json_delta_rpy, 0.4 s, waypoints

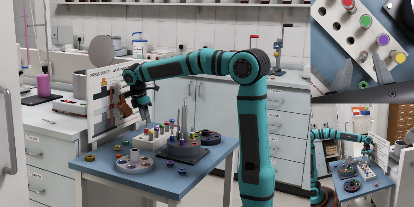R 647 3 920, -8 -25 -96, -95 31 0, 37. Camera -548 1196 1442, 67 -70 -26, -72 -69 1

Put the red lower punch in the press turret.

{"arm": {"position": {"x": -0.5, "y": -0.2, "z": -52.7}, "rotation": {"roll": 0.3, "pitch": -0.4, "yaw": 0.5}}}
